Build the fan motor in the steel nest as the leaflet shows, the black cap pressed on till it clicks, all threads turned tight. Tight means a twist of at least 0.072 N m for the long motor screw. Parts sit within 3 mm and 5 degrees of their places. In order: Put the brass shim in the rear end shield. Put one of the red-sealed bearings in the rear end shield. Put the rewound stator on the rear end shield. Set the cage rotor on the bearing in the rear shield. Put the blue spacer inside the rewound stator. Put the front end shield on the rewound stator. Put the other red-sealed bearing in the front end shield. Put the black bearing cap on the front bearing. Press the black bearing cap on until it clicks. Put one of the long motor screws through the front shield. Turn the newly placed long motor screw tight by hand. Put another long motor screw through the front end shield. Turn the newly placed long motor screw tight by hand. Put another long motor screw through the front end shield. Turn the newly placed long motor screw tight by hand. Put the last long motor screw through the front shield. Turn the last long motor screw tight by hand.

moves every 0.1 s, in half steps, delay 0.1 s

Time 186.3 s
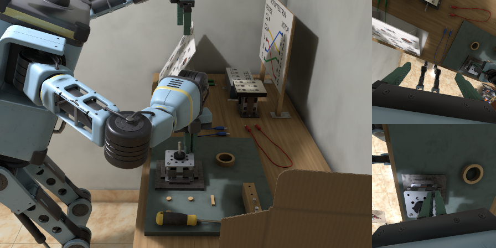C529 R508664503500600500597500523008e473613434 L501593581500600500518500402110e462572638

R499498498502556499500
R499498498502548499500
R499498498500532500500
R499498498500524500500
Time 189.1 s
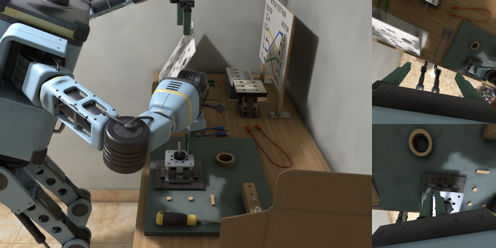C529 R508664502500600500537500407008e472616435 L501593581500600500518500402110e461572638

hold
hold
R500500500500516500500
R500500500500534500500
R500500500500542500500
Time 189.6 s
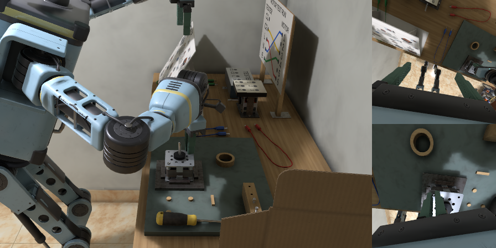C529 R508664503500600500526500403008e472616435 L501593581500600500518500402110e461572638

R500500500500542500500
R500500500500542500500
R500502500501538502500
R500502500501524502500
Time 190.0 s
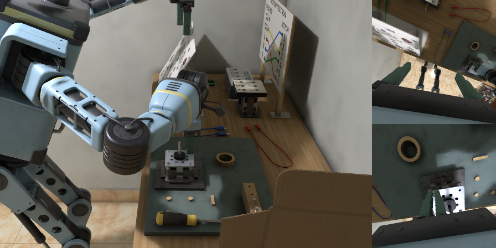C529 R508664503500600500499500400008e472617435 L501593581500600500518500402110e461572638

R499502498500508500510
hold
hold
R500500500500500500500
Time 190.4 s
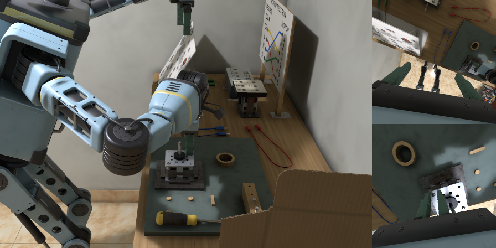C529 R508664502500600500492500400018e471617435 L501593581500600500518500402110e461572638

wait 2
R502480499500496500500
R508460493500490500503
R522462475500470500500
R536478455500446500500e493474483
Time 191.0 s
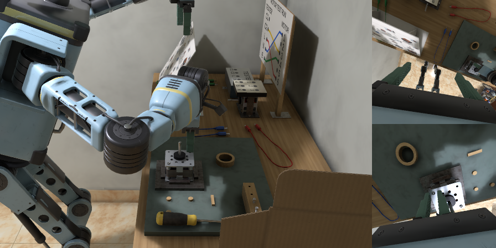C529 R510658500500600500503500400021e472615434 L500593581500600500518500402110e461572638

R548492444499430498500
R554500438499422498500
R555506435500418500500
R556506434499416498500
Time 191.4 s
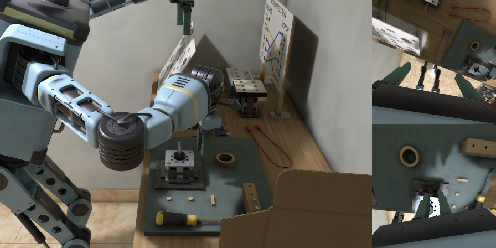C529 R521657487499600500557501418021e469611430 L501593581500600500518500402110e461572638

R556506434499416498500
R555506432499416498500
R555508435499418498500
R556510437499420498500e509490507
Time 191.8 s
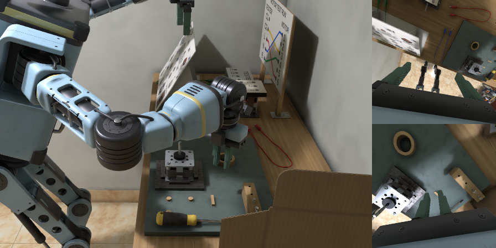C529 R533659472500600500594501466021e469610430 L501593581500600500518500402110e461572638

R556510437499418498500
R552510439499422498500
R550512443499424498500
R542510452499438498500
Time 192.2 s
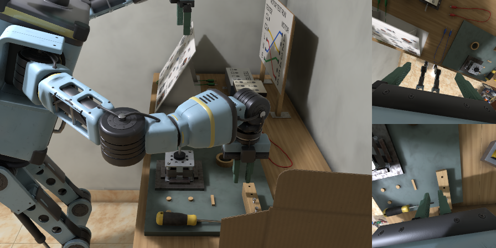C529 R544661460499600501598501518021e472609433 L501593581500600500518500402110e461572638

R527506468499458498500
R514504485499476498500
hold
hold
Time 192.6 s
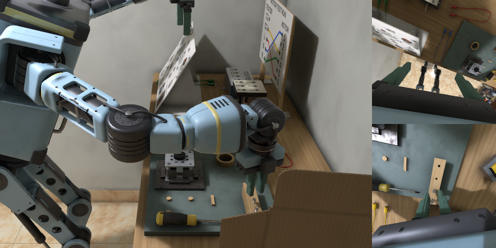C529 R549662454500600501590500544021e474609435 L501593581500600500518500402110e461572638

R500500500
hold
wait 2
R500514500
R500526500
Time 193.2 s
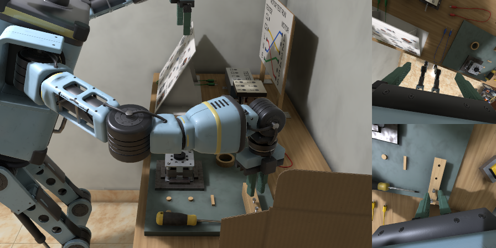C529 R549663454500600500590500544021e474609435 L500593581500600500518500402110e461572638

R500528500
R501520497
R499510498
R500504500
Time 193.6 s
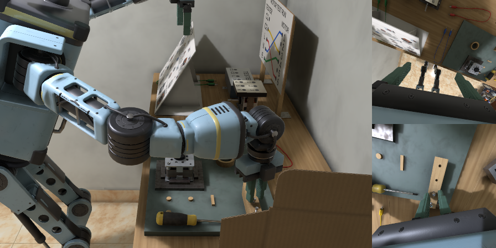C529 R549668454500600500590500544021e474611436 L501593581500600500518500402110e461572638

hold
hold
R500498500500500500479
hold
hold
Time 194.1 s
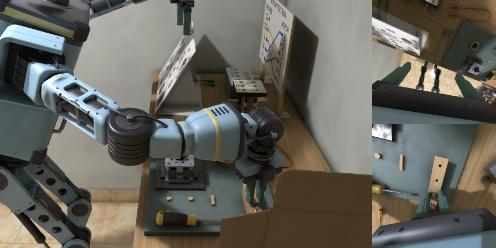C529 R549667454500600500590500544008e474611436 L501593581500600500518500402110e461572638

hold
hold
hold
R500478500
R500452500
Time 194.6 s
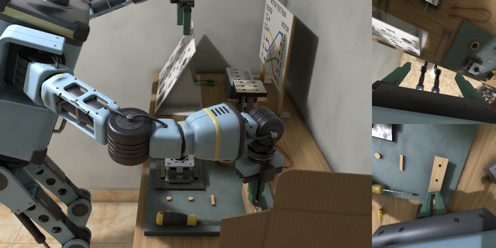C529 R549666454500600500590500544008e474611436 L501593581500600500518500402110e461572638

R498428501e501466495
R496418505498494501500
R481430516498476501500
R462458530500456500500
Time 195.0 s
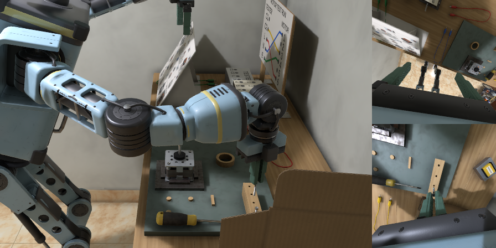C529 R547650456500600500586500551008e474604434 L501593581500600500518500402110e461572638

R443482545500432500500
R428498559500412500500
R421506563500404500500
R419506564501402502500e473500474
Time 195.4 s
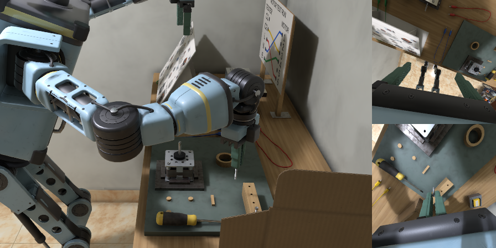C529 R530648469501600499532500595008e467605427 L501593581500600500518500402110e461572638

R420506566501402502500e479496480
R420506566500404500500
R426506560500410500500
R435506552501420502500
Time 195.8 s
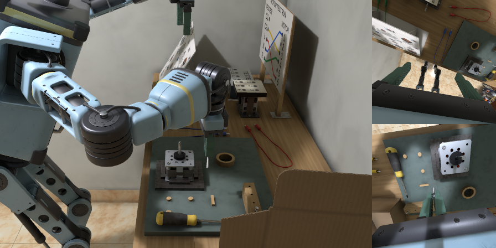C529 R515649481501600500470501595008e464605424 L500593581500600500518500402110e461572638

R453504539501444502500
R469502525500464500500
R485502514500482500500
hold
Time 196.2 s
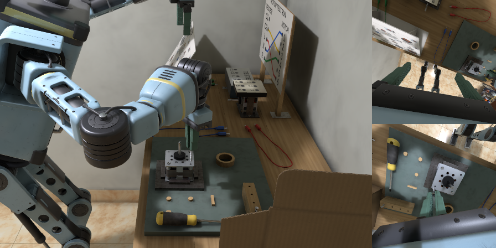C529 R508650487501600500443500582008e464605424 L501593581500600500518500402110e461572638

hold
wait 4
R500502500
R500508500
R501512502
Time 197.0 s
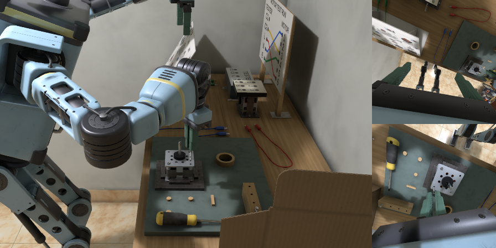C529 R508651487500600500443500582008e464606424 L501593581500600500518500402110e461572638

R501512502
R501510502
R500510500
R500512500
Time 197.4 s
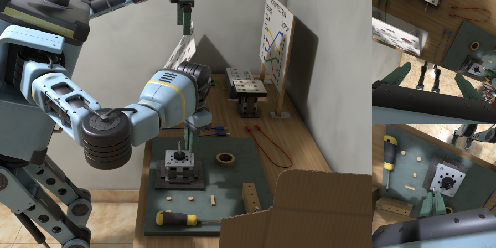C529 R508653487500600500443500582008e464606424 L501593581500600500518500402110e461572638

R500512500
R500510500
R500510500
R500512500
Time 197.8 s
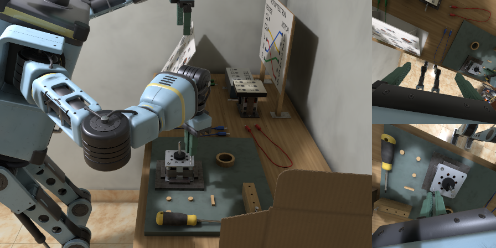C529 R508655487500600500443500582008e463607424 L501593581500600500518500402110e461572638

R500512500
R500512500
R500510500
R500510500
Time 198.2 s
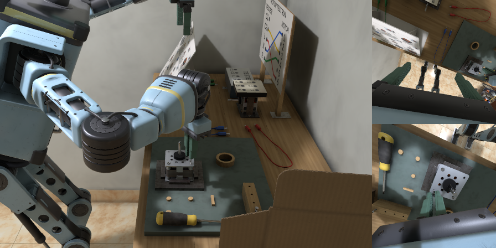C529 R508658487500600500443500582008e463608424 L501593581500600500518500402110e461572638

R500512500
R500512500
R500512500
R500510500
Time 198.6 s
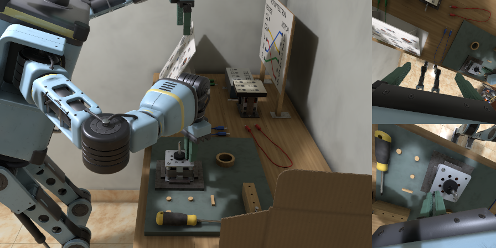C529 R508661487500600500443500582008e463609424 L501593581500600500518500402110e461572638

R500510500
R500512500
R500512500
R500510500
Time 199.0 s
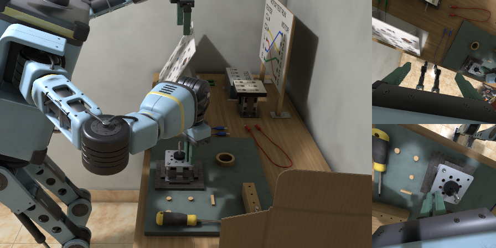C529 R508663487500600500443500582008e463610424 L501593581500600500518500402110e461572638

hold
hold
R500508500501544502500e499498498
R500508500501590502500e500498500
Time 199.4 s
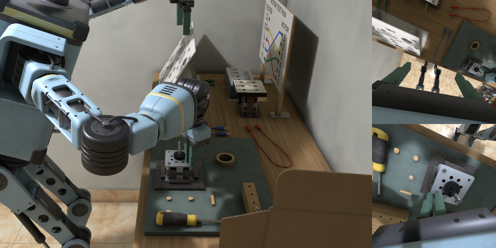C529 R508663487501600500446500584008e463610424 L500593581500600500518500402110e461572638

R500508500501608502500e500502500
R500506500501610502500
R500506500501608502500
R500506500501608502500
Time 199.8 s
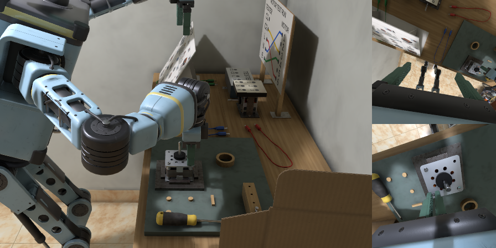C529 R508663487500600500523500597008e463610424 L500593581500600500518500402110e461572638

R500506500501608502500
R500506500501610502500
R499506498501610502500e500500500
R499506498501610502500
